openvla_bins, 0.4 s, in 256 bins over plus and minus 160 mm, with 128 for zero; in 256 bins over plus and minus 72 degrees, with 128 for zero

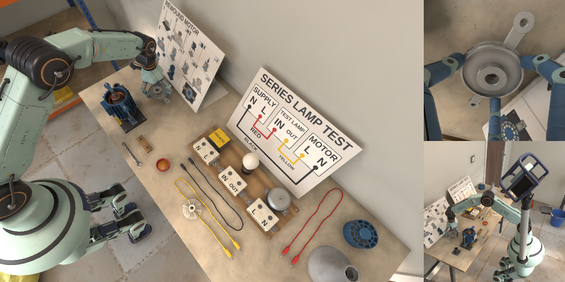R -248 -237 1020, 0 43 90, 77 -57 27, 79, tips 0 -51 146, 39 23 146, -40 25 146. Base. Camera 865, 0 -43 -90

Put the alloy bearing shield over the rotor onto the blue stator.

125 98 56 128 128 128 115 128 128 128 128 128 128 128 128 128 128 128 128
